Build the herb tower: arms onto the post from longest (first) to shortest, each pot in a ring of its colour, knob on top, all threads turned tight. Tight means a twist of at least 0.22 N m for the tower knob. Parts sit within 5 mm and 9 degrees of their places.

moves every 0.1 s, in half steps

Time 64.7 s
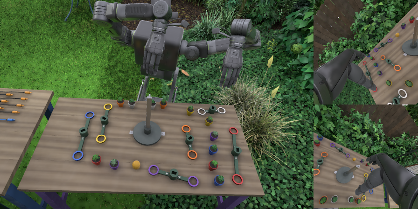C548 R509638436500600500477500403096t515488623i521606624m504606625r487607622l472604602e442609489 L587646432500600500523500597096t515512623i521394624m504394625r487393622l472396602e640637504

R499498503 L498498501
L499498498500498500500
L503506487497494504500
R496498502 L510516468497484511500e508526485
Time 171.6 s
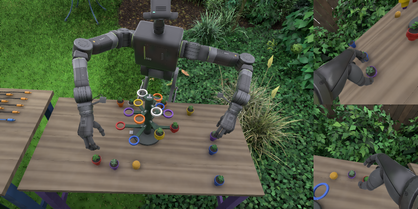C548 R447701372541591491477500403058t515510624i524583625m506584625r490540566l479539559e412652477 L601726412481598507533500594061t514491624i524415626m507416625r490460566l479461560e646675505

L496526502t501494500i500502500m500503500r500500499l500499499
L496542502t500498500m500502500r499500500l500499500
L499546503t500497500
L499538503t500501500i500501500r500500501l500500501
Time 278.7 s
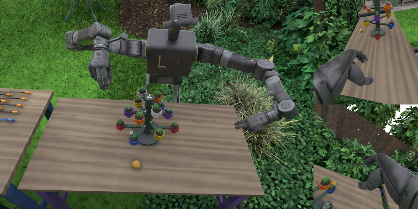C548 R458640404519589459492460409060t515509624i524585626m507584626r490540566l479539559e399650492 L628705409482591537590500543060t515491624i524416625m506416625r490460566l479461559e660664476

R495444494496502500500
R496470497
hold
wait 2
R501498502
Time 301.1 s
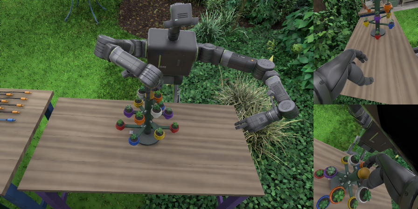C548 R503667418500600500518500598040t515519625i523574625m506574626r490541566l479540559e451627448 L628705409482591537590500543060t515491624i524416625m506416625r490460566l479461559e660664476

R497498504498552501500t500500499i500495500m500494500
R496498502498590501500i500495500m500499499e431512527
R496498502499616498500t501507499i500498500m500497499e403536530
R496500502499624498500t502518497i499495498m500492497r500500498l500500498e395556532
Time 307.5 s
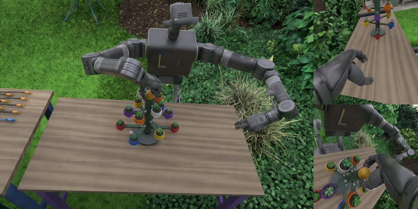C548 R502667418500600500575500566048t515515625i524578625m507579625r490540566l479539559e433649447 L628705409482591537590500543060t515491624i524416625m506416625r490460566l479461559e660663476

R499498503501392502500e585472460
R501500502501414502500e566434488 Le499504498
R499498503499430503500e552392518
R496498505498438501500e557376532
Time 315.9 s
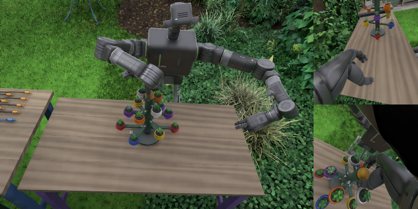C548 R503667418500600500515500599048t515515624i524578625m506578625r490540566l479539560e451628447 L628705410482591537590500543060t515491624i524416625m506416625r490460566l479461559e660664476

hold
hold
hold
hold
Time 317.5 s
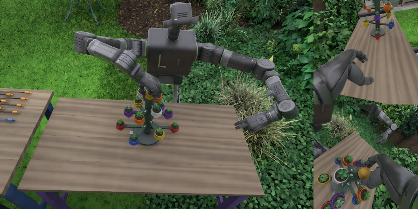C548 R503667418499600501600501509034t514522624i524570625m506571625r490540562l479540556e423632463 L628705409482591537590500543060t515491624i524416625m506416625r490460566l479461559e660664476

R498498501497622499500m499485495r500500497l500500498e468450582
R496498502497616499500r500500497l500500498
R496498502497612499500e514420571
R496498502497610499500m500486495r500501497l500501498
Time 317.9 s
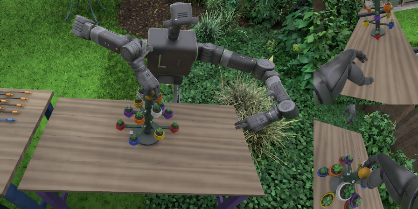C548 R503667418499600501572501430034t514522624i524569625m506571625r490540559l479540553e420621477 L628705409482591537590500543060t515491624i524416625m506416625r490460566l479461559e660664476

R495498503497608499500e557412549
R495498503498606501500e559436519
R495498503498608501500r500501499l500501499e559458488
R495498503498614501500e563476456
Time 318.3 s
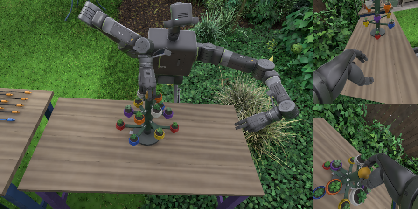C548 R503667417500600501509501400034t515522624i524570625m506571625r490541557l478541552e430608482 L628705409482591537590500543060t515491624i524416625m506416625r490460566l479461559e660664476

R495498503498620501500e573490431
R495498503499624503500t501523494r500502499e582504415
R496498505499624503500e594500425
R496498505499624503500
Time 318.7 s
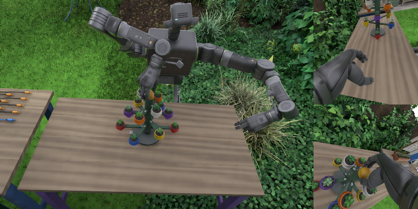C548 R503667417501600500435501424034t515522624i524570625m506571625r490543556l478542551e444607469 L628705409482591537590500543060t515491624i524416625m506416625r490460566l479461559e660664476

R496498505499624503500
R496498505499624503500e603488469
R496498505501624502500
R496498506501624502500
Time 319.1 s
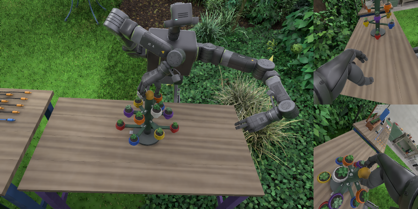C548 R503667417500600500400500495034t515522624i524570625m506571625r490543556l478542551e462605463 L628705409482591537590500543060t515491624i524416625m506416625r490460566l479461559e660664476

R496498506500614500500e561514471
R498498505501574502500
R498498505500534500500
Rt499524493i499488497
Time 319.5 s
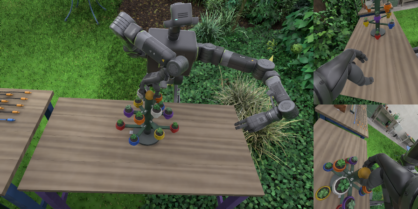C548 R502667417500600500408500538034t515521624i524569625m506571625r490543556l478542551e470607459 L628705409482591537590500543060t515491624i524416625m506416625r490460566l479461559e660664476

R498498505500500500500
R497498504500500500500
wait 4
R497498504500500500500
hold
hold
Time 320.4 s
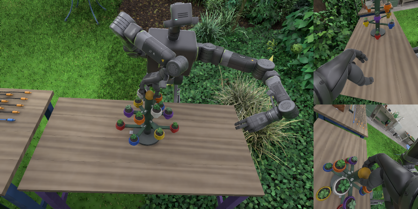C548 R502667417500600499408500540034t514521624i524569625m506571625r490543556l478542551e470607459 L628705409482591537590500543060t515491624i524416625m506416625r490460566l479461559e660664476

hold
R497498504500494500500t499516496i499493498m500491497
R498498505502488499500t500504500i500498500m500498500
R498498505502486499500t500499500i500501500m500501500
R500498504502478499500t500499500i500502500m500502500
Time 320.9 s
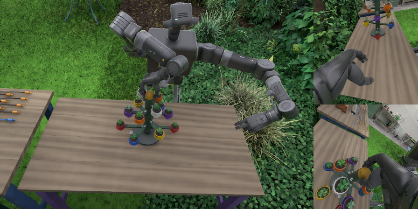C548 R502667418500600500406500535036t516519624i525570625m506571626r490543556l478542551e469607460 L628705409482591537590500543060t515491624i524416625m506416625r490460566l479461559e660664476

R499498503500446500500t499499500i500502500m500502500
R499498503500406500500t499499500i500502500m500503500
R496498502500382500500t499495500i500507500m500505500r500499502l500499501e440490527
R496498502500376500500t500496500i499507500m500505500r500497503l500500503
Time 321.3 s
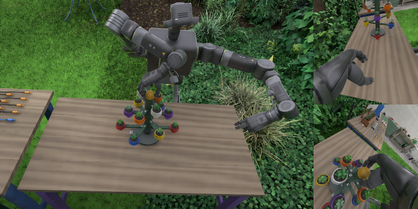C548 R502667418500600500401500485043t515517624i525574625m506575625r490543556l478541551e462605463 L628705409482591537590500543060t515491624i524416625m506416625r490460566l479461559e660664476

R498498501500376500500t500498500i499504500r500499505l500499504
R499498503500378500500r500499503e400520524
R499498503500378500500r500500502l501497504
R499498503500376500500r500500502l501498503
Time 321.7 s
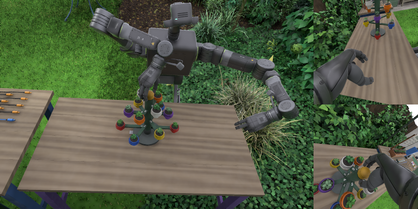C548 R503667418500600500443500418049t515515624i524578625m506578626r490541561l478540556e443609467 L628705409482591537590500543060t515491624i524416625m506416625r490460566l479461559e660663476

R499498503502376499500r500500502l501499503e387568520
R497498504502378499500r500500502
R497498504500380500500r500500502
R497498504500382500500r500500502
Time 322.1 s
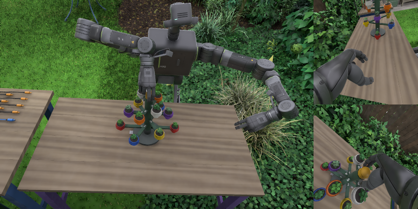C548 R503667418499600500520501402049t515515624i524578625m506578626r490541564l479539559e423623470 L628705409482591537590500543060t515491624i524416625m506416625r490460566l479461559e660664476

R498498501500380500500r500500502l500500501e445602481
R498498501502380499500e469612457
R497500499502378499500
R497500499502380499500
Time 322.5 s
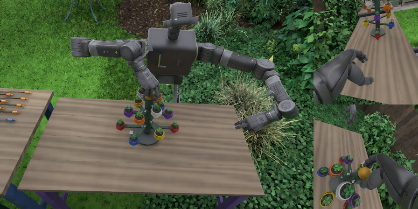C548 R502667418499600500584501445049t515515624i524578625m506578626r490541565l479539560e416642464 L628705409482591537590500543060t515491624i524416625m506416625r490460566l479461559e660664476

R498498501500378500500
R499498503500378500500
R499500503500376500500
R499500503502376499500e581510431
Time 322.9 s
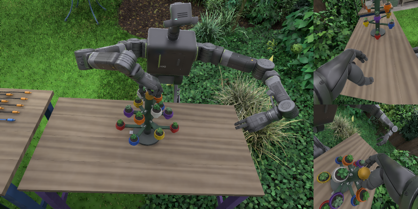C548 R502667418499600500597501523049t515515624i524578625m506578626r490541565l479539560e425649453 L628705409482591537590500543060t515491624i524416625m506416625r490460566l479461559e660664476

R499500503500376500500e588494439
R499498503500378500500
R499498503501394502500e585472460
R499498503501414502500e566430488 Le498498496
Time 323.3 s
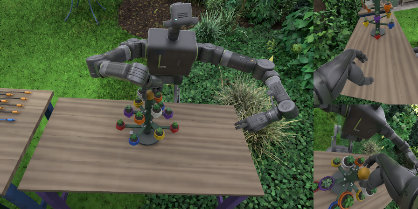C548 R503668418501600501553499585049t515515624i524578625m506578626r490541565l479539560e441648442 L628705409482591537590500543060t515491624i524416625m506416625r490460566l479461559e660664476

R497498504499428503500e555384519
R495498503498438501500e558378529
R494496501498460501500e546416524
R496498500
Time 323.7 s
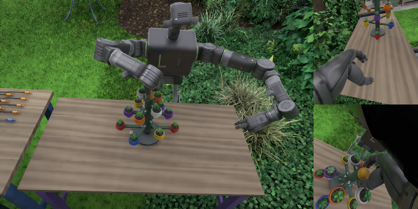C548 R503667418500600500515500599049t515515624i524578625m506578626r490541565l479539560e451628447 L628705410482591537590500543060t515491624i524416625m506416625r490460566l479461559e660663476

hold
hold
hold
hold
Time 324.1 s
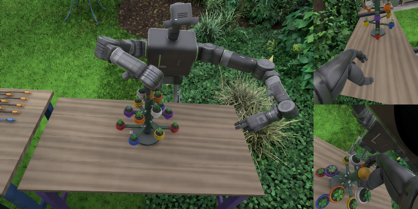C548 R502667418500600500513500599049t515515624i524578625m506578626r490541565l479539560e451627447 L628705409482591537590500543060t515491624i524416625m506416625r490460566l479461559e660664476

R499498503500504500500t500503500i500497500m500497500
R499498503500508500500t500505500i500495500m500495500
R496498502500510500500t500505500i500495500m500495500
R496498502500518500500t500505500i500495500m500495500
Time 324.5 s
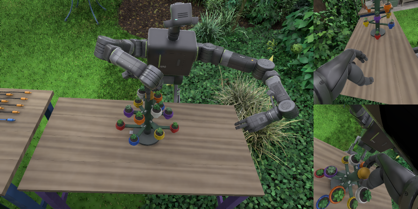C548 R503667418499600500517500599041t515518624i524574625m506574625r490541565l479539560e451627447 L628705409482591537590500543060t515491624i524416625m506416625r490460566l479461559e660664476

R497498504500552500500t500499500i500495500m500495500e465494520
R497500504499592498500i500495500m500494500e430506529
R497498504497616499500t501506499i499498500m500498499e403530534
R496498502499624498500t502517497i499495498m500494497r500500498l500501498e396552533
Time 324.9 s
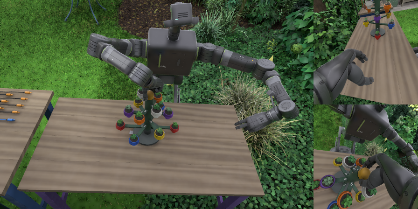C548 R503667418499600500562501579037t514518624i524569626m507571626r490541565l479539560e439629452 L628705409482591537590500543060t515491624i524416625m506416625r490460566l479461559e660663476

R497498499499624498500t503525494i499490497m499489495r500500497l501500497
R498498501499626498500t503525493i499489497m499487495l501500497
R499496503497626499500t502523494i498488497m499486495r499500497l501501497e431478580
R498496501497624499500r499500497l501500497
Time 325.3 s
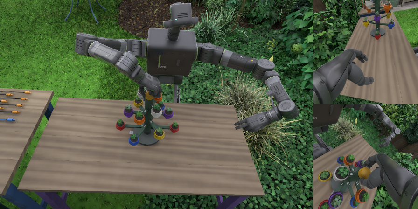C548 R502668418499600501598501519034t515522624i524570625m506571625r491541563l479539557e423632463 L628705409482591537590500543060t515491624i524416625m506416625r490460566l479461559e660664476

R498496501497620499500l500500498e470448581
R496498502497616499500r500501497l500500498
R496498502497612499500e515418573
R496498502497610499500r500501497l500501498
